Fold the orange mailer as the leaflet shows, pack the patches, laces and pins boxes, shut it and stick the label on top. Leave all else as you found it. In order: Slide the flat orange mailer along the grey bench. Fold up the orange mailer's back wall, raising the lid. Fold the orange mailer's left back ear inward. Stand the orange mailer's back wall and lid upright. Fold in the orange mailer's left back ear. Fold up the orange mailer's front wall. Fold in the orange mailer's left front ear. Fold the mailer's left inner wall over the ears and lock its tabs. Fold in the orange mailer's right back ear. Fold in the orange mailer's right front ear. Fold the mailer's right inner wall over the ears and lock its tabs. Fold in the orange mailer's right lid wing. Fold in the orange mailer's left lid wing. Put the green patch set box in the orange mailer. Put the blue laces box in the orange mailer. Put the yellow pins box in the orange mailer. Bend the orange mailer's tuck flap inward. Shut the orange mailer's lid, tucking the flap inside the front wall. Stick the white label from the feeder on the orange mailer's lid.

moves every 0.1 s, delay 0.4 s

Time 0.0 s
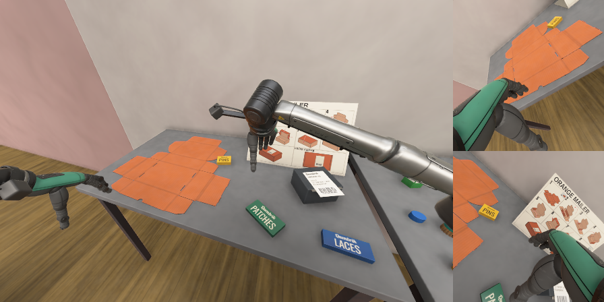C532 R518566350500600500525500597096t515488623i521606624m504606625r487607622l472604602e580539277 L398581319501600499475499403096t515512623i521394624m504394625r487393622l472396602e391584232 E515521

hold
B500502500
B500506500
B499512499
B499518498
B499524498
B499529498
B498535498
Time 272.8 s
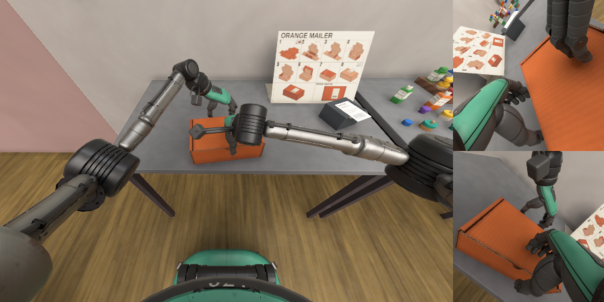C552 R503591334499600509486491599059t515509624i521584626m505583626r487585621l473587609e591555289 L495598376498599514402500481067t515495624i521412625m504413625r487412622l472409609e439565293 E500543

L456489470
L455493468
L457494468499499500500t500497500i500503500m500503500r500503500l500503500
L463495468498493499500t500495500i500505500m500505500r500505500l500506500
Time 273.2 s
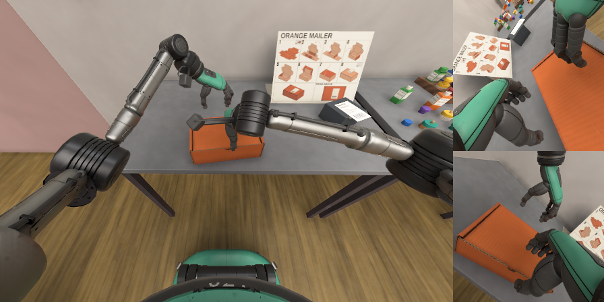C552 R503586333499600509486491599060t515509624i521584626m504584625r487585621l473587609e591553290 L489583373497599514402500481068t515495624i521412625m504412625r487411622l472409609e433563293 E500543

L468497468496487499500t500495500i500505500m500505500r500505500l500506500
L472499468495483498500t500495500i500505500m500505500r500505500l500506500
L475500468495481498500t500496500i500505500m500505500r500505500l500506500
L477500468496480498500t500496500i500505500m500505500r500505500l500506500
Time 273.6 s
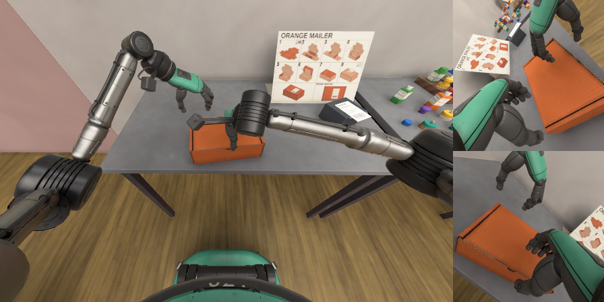C552 R503586334499600509486491599060t515509624i521584626m504585625r487585621l473587609e591553290 L471579361498599515402501481066t515494624i521413625m504413625r487412622l472411609e418569284 E500543

L478500469496481498500t500496500i500505500m500505500r500505500l500506500
L478500469496481498500t500496500i500505500m500505500r500505500l500506500
L478500469496481498500t500496500i500505500m500505500r500505500l500506500
L478500469496481498500t500496500i500505500m500505500r500505500l500505500
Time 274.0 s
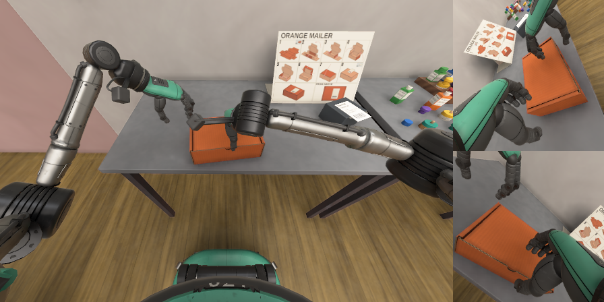C552 R503586334499600509486491599060t515509624i521584626m504585625r487585621l473587609e591553289 L460579349498599510407502463055t515489624i521419625m504419625r487418622l473418609e406574272 E500543

L480499471496482498500t500496500i500505500m500505500r500505500l500505500
L487499481497489499500t500495500i500505500m499505500r500505500l500505500
L495500493498496500500t500495500i500505500m499505500r500506500l500505500
Lt500495500i500505500m500505500r500505500l500505500
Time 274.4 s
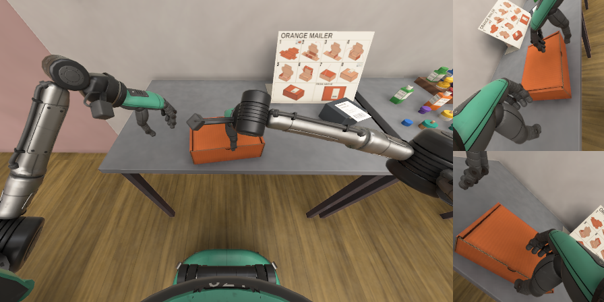C552 R503586334499600509486491599060t515509624i521584626m504585625r487585621l473587609e591553290 L451579336499600505421502438043t515484624i521425625m504426625r487425622l473426609e397577258 E500543

Lt500495500i500505500m500505500r500506500l500505500
Lt500495500i500505500m500505500r500506500l500505500
Lt500495500i500505500m500505500r500506500l500505500
Lt500495500i500505500m500505500r500506500l500505500 B502499500
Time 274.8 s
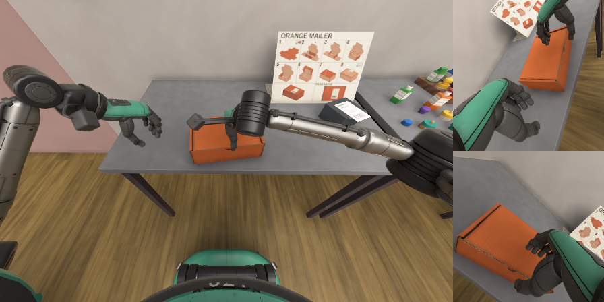C552 R503586334499600509486491599060t515509624i521584626m504585625r487585621l473587609e591553290 L444579327500600500436500423030t515478624i521433625m504433625r487432622l472434609e393577249 E500543

Lt500495500i500506500m500505500r500506500l500505500 B508494500
Lt500495500i500506500m500505500r500506500l500505500 B518486500
Lt500495500i500506500m500505500r500506500 B525480499
Lt499495500i500505500m500505500 B528478499
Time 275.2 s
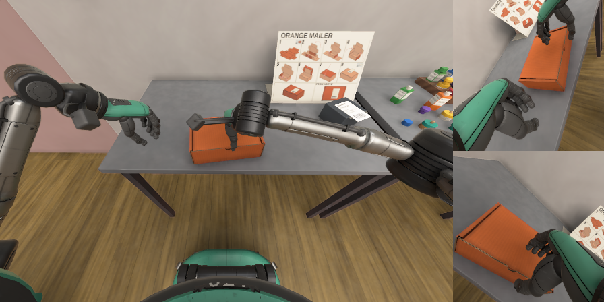C552 R503586334499600509486491599060t515509624i521584626m504585625r487585621l473587609e591553290 L444579327500600500436500423018t515472625i521439626m504439625r487440622l472440609e393577249 E500543

Lt499494500m500504500 B524481499
Lt500494500 B515488500
Lt500494500
Lt501494498i500504498m500502499
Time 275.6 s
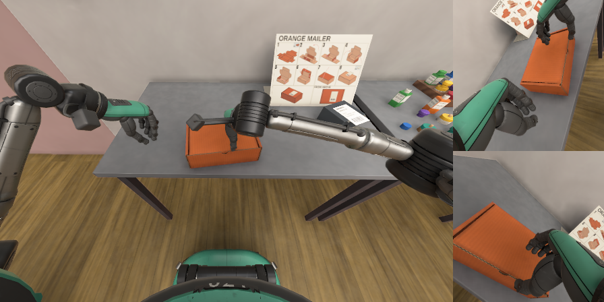C552 R503586334499600509486491599060t515509624i521584626m504585625r487585621l473587609e592553290 L444579327500600500436500424005t516466625i521446626m504446625r487447622l472446609e394577250 E500543

Lt501492497i499506498
Lt500497499i500503499m500501500
Lt501497499
Lt501498499i500503499
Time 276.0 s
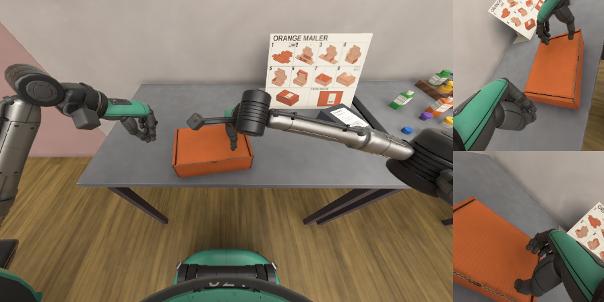C552 R503586333498600508486492599060t515509624i521584626m504585625r487585621l473587609e590553288 L444579326500600499436499424000t515460625i521448626m504450625r487449622l472447609e393577248 E500543

hold
Lt501497499m500500499
Lt501496499
hold
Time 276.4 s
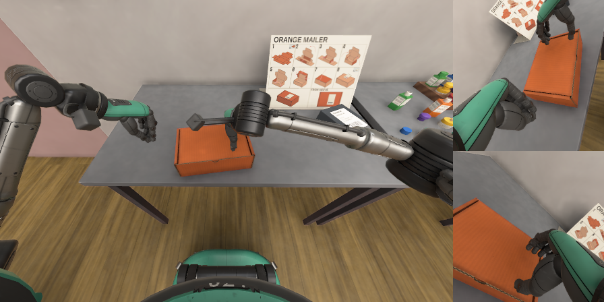C552 R503586333499600509486491599060t515509624i521584626m504585625r487585621l473587609e591553289 L444579327500600500436500424000t515459624i521449626m504450625r487450622l472447609e393577249 E500543

hold
Re496514496
Re492529492
Re488536488
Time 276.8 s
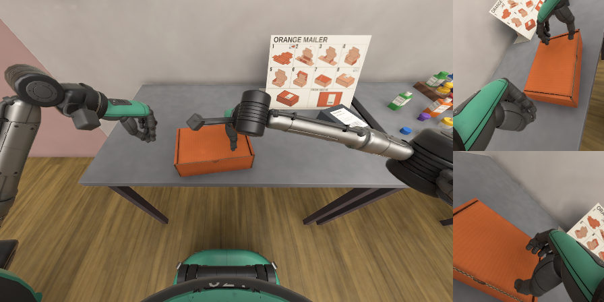C552 R503586334499600509486491599060t515509624i521584626m504585625r487585621l473587609e591553290 L444579327500600500436500424000t515459624i521449626m504450625r487450622l472447609e393577250 E500543

Re486536487
Re483535486
R500501499e481534485
Re479532483
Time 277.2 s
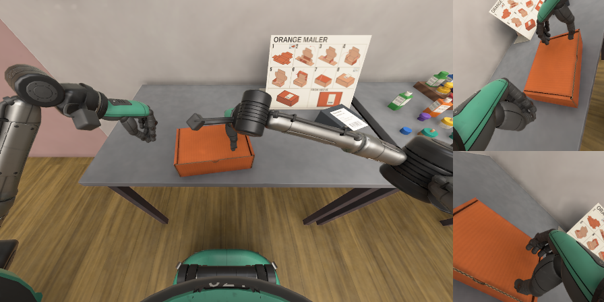C552 R503586334499600509486491599060t515509624i521584626m504585625r487585621l473587609e590559288 L444579327500600500436500424000t515459624i521449626m504450625r487450622l472447609e393577249 E500543

R499500499e477531482
Re474529481
R508500500502499500500t500504500i500496500m500496500r500495500l500495500e486525479
R529499503507498501500t500510500i500490500m500490500r500490500l500490500e517515473
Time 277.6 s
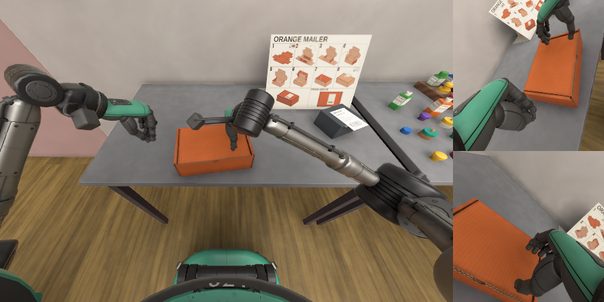C552 R503586334498600508486491599060t515509624i521584626m504585625r487585621l473587609e583573282 L444579327500600500436500424000t515459624i521449626m504450625r487450622l472447609e393577249 E500543

R548499505511498503500t500512500i500488500m500488500r500488500l500488500e546505465
R556498505514497504500t500506500i500493500m500493500r500495500l500495500
R556498505514497504500t500504499m500499500r500495500l500496500
R555498504513497503500t500499500i500498500m500499500r500499500l500499500
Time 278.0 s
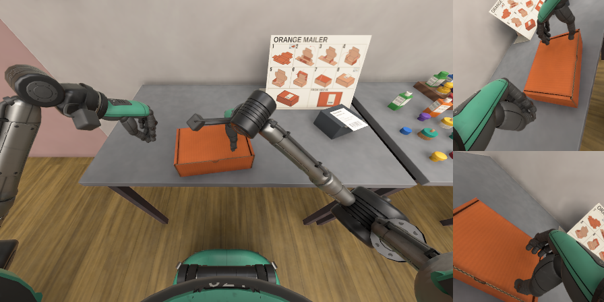C552 R503586334498600509486491599060t515509624i521584626m504585625r487585621l473587609e575585274 L444579327500600500436500424000t515459624i521449626m504450625r487450622l472447609e393577249 E500543

R555498505513497503500t500503500i500497500m500497500r500497500l500498500
R555499504514497504500t500504500i500496500m500499500
R555499503514497504500t499500500i500499500m500499500r500499500
R554498503514496504500t500502500i500498500
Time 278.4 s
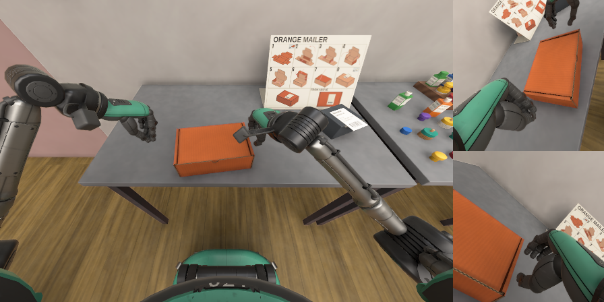C552 R524585337493596526483473595037t515520624i521573626m504573625r487573621l473575609e595585258 L444579327500600500436500424000t515459624i521449626m504450625r487450622l472447609e393577249 E500543

R554498503513496503500t500509499i500495499m500497500
R554499503513497503500t500501500i501500500m501500500
R555499503513497503500i500503500m500499500
R557500504514497504500
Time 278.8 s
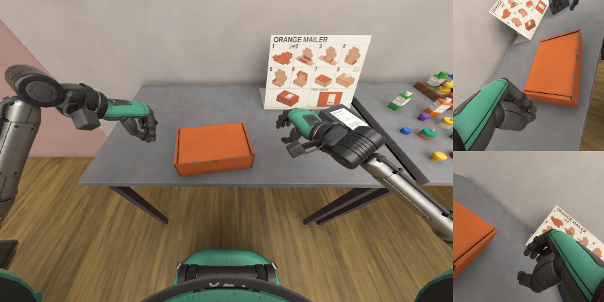C552 R547585339486589544481455587032t515523624i521569626m504572625r487571621l473573609e616572236 L444579327500600500436500424000t515459624i521449626m504450625r487450622l472447609e393577249 E500543

R557499504514497504500
R556499504513498504500
R555499504513498504500e505484498
R555499504514497504500e503493503
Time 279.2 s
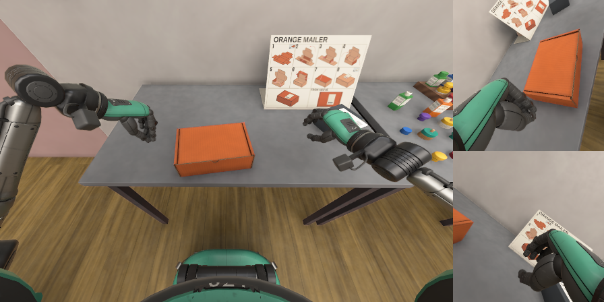C552 R569584341479579558479439576029t515525624i521569625m504571625r487571621l473573609e622560219 L444579327500600500436500424000t515459624i521449626m504450625r487450622l472447609e393577249 E500543

R555499504514497503500
R555499504513497503500
R553499504513497504500
R549500504512497504500
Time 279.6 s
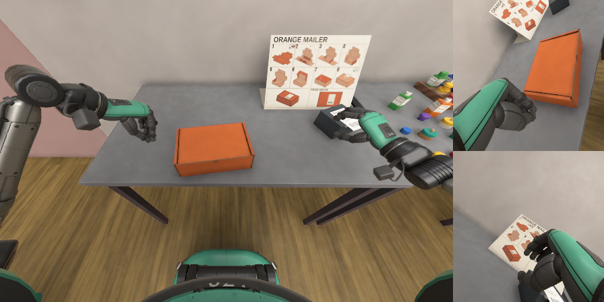C552 R592583344473565571481424562031t515524624i521570625m504570625r487571621l473573609e625550215 L444579327500600500436500424000t515459624i521449626m504450625r487450622l472447609e393577249 E500543

R545501503511498503500
R535512502508499502500
R522527502505500501500
R507536505
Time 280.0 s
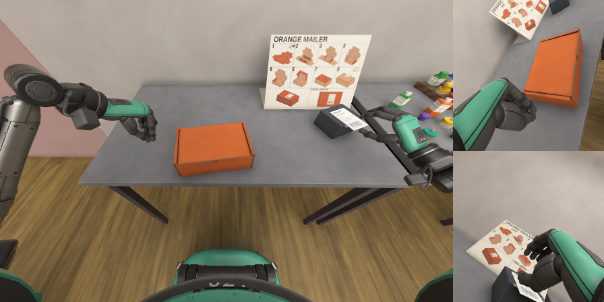C552 R614582346466549580483413546031t515524624i521570625m504570625r487571621l473573609e626549221 L444578327500600500436500424000t515459624i521449626m504450625r487450622l472447609e393577249 E500543

R499534508
R496522507
hold
hold
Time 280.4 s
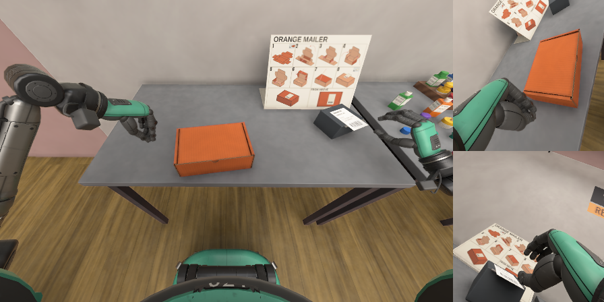C552 R628585347463538585485408535031t515524624i521570625m504570625r487571621l473573609e625555231 L444579327500600500436500424000t515459624i521449626m504450625r487450622l472447609e393577249 E500543

hold
hold
R498500511
R495500521t500502500i500497500m500498500r500497500l500498500
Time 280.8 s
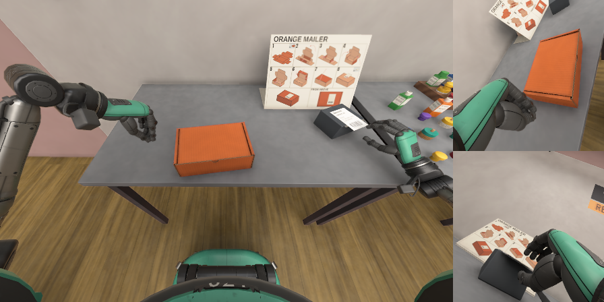C552 R628596350463537585485407534031t515524624i521570625m504570625r487571621l473573609e621564235 L444579327500600500436500424000t515459624i521449626m504450625r487450622l472447609e393577249 E500543

R493499524501500500500t500504500i500495500m500496500r500495500l500495500
R493499520t500504500i500495500m500496500r500495500
R496499512t500504500i500495500m500496500r500495500l500495500
R499499505500500500500t500504500i500495500m500496500r500495500l500495500
